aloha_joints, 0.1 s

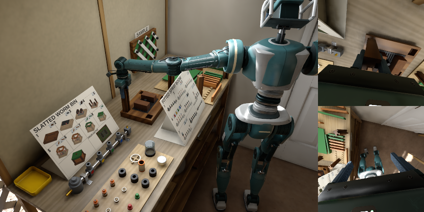R joints 143 25 -112 87 -43 97 -124, 404 -103 1332, 0 0 -100, 0 -100 0, 110. L joints 101 111 -102 36 -91 86 -4, 24 818 1010, 0 -1 -100, 94 -34 0, 36. Torso joints 486. Base. Camera -1196 510 1835, 80 7 -59, 7 -100 -1
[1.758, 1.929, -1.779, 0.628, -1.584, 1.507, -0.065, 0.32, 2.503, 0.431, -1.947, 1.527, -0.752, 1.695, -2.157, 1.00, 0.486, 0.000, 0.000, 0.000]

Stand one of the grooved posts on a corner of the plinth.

[1.771, 1.935, -1.802, 0.635, -1.575, 1.497, -0.064, 0.00, 2.503, 0.432, -1.947, 1.528, -0.753, 1.695, -2.157, 1.00, 0.486, 0.000, 0.000, 0.000]
